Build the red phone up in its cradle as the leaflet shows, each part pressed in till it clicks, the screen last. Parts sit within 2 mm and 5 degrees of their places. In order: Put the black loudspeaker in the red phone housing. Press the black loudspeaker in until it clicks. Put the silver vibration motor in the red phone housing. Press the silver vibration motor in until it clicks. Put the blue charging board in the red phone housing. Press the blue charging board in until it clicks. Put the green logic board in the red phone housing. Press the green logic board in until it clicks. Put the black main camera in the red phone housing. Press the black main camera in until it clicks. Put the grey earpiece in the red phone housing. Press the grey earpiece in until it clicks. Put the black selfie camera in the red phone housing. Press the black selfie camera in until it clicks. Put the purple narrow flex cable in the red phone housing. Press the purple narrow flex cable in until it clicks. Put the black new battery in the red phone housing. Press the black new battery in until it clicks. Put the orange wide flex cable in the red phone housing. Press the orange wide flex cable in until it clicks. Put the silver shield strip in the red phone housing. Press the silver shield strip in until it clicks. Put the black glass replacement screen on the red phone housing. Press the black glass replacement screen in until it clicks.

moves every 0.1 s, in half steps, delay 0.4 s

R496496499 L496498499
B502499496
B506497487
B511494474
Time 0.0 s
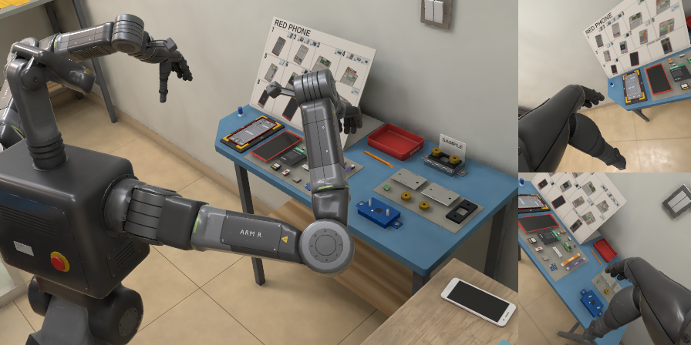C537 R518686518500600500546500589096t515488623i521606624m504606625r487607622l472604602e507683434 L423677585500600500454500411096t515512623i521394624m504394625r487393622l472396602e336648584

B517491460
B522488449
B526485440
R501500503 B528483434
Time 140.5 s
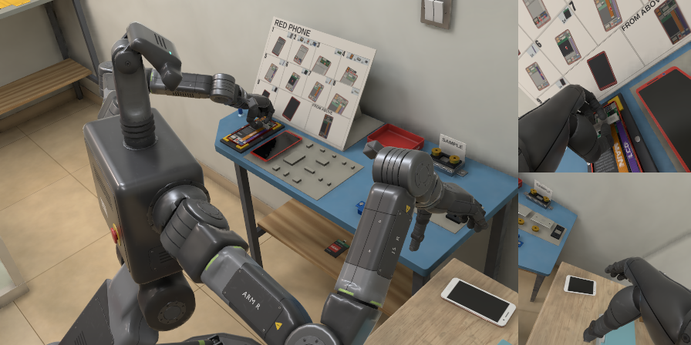C537 R559686441500600500589500546096t515488623i521606624m504606625r487607622l472604602e501683377 L473745634506600506428509431001t517466606i519444608m506456564r490458557l478459552e374684617

hold
L497502501500494500500
L497506501501490503500
L498506499
L500502500500496500500t500497499r500499500
Lt500499500i500501500r500499500
Lt500501500i500499500r500501500
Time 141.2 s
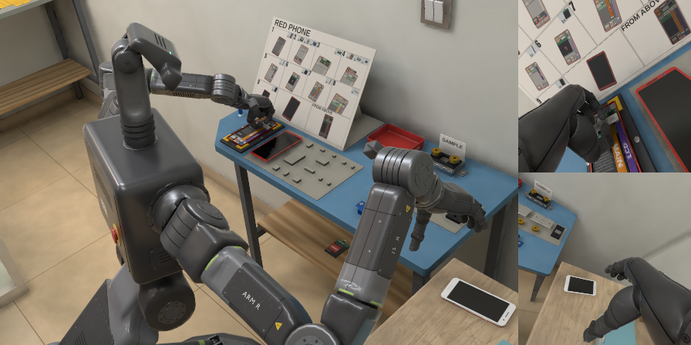C537 R559686441500600500589500546096t515488623i521606624m504606625r487607622l472604602e501683377 L473746634506600506430508429001t517466606i519444608m506456564r490458557l478459552e375684617

Lt500502500r500501500
Lt500503500i500497500
Lt500504500i499496500
Lt500504501i499495501
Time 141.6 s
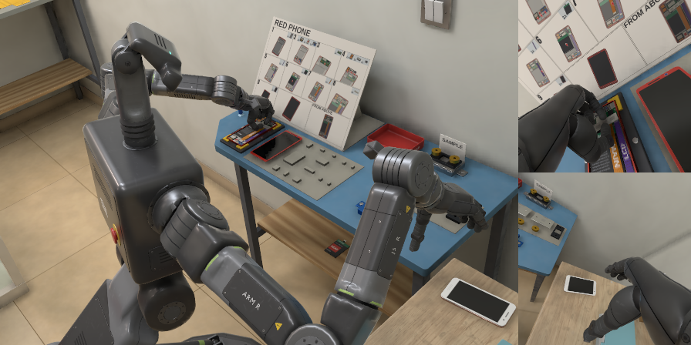C537 R559686440500600500589500546096t515488623i521606624m504606625r487607622l472604602e501683377 L473746634506600506432508427001t517465606i519444608m506456564r490458557l478459552e375685617

Lt500503501
L498498499t500505501i499496500m500500501r500500501l500500501
L497492497497500503500t499511501i499491500m500501505r500500502
L496482494496500505500t499517501i499486499m500501507r500501506l501503503
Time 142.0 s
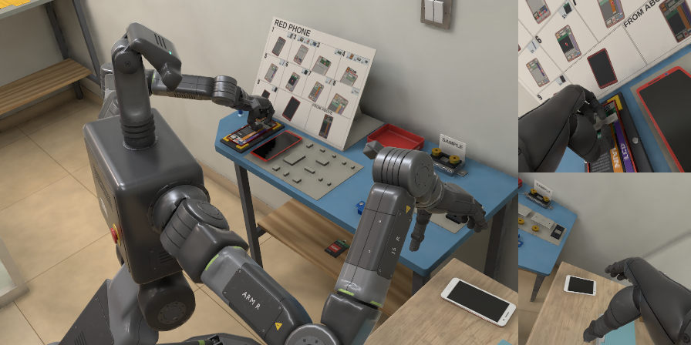C537 R559686440500600500589500546096t515488623i521606624m504606625r487607622l472604602e501683377 L473746634506600506432508427005t517469606i518441607m506456564r490459557l478459552e375685617

L490474488494500506500t498519505i498484503m500501507l501502504
L483474481494500506500t498513509i498486508m500500505r500500504l500501502
L477480475494500506500t498505507i498490508r500500502l500500502
L476492472494500506500t499500504r500500502l500500502
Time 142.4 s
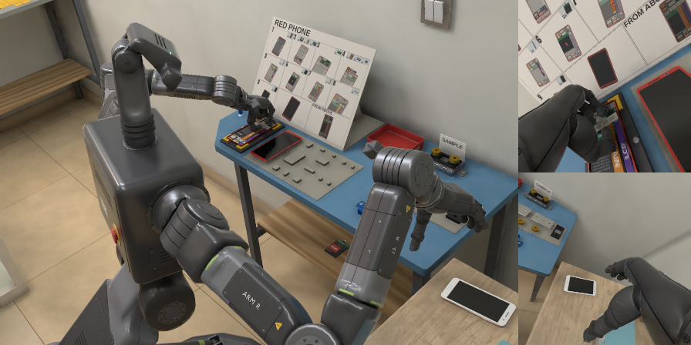C537 R559686441500600500589500546096t515488623i521606624m504606625r487607622l472604602e501683377 L473745634504600505432506427016t517476607i517434608m506456567r490459559l478459553e375684617

L479500475494500506500t499499501m500500501r500500502
L485502484494500506500t501500500r500500502l501500502
L493500491
hold
